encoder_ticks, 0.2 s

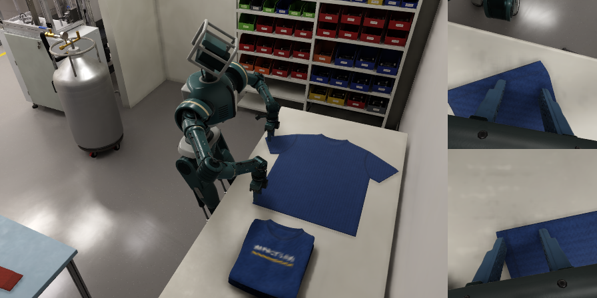R joints 80 51 -110 113 72 -67 67, 377 -214 828, -1 0 -100, 0 100 0, 48. L joints 8 62 -38 133 51 -90 54, 277 263 831, 0 0 -100, 0 100 0, 48. Torso joints 427. Base. Camera 802 -1417 2156, -35 70 -63, 90 43 -3
2955,2631,794,3338,2868,1282,2807,48,2143,2757,1617,3558,2631,1026,2665,48,427,0,0,2048

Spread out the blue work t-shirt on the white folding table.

2944,2625,792,3329,2859,1290,2808,48,2134,2753,1609,3548,2616,1039,2662,48,427,0,0,2048
